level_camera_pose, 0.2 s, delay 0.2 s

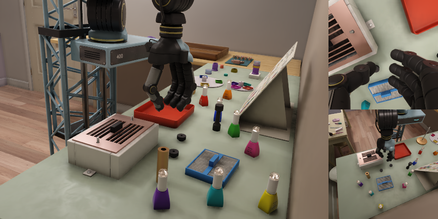R 25 275 768, 1 100 0, 80 -1 60, 25, tips 0 -26 175, 30 22 178, 0 22 178, -30 22 178. Camera 407, 2 36 93, 100 -6 0
R506569442501600500580499560025t500500500i500500500m500500500r500500500

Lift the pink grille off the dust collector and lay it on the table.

R481569429502600499599498488019t500505498i500497499m500497499r500498499
